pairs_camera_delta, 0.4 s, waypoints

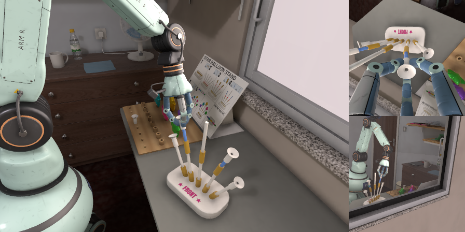R 24 16 696, 17 94 31, -19 -28 94, 12, tips 0 -15 147, 12 7 147, -11 6 146. Base. Camera 652, 3 -83 -56

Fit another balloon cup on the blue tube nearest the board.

position x=+2 y=+9 z=+3 grip=-12 thumb thumb_x=+0 thumb_y=+7 thumb_z=-3 index index_x=-7 index_y=-6 index_z=-4 middle middle_x=+6 middle_y=-4 middle_z=-3 | base forward=+0 left=+0 turn_left=+0.0
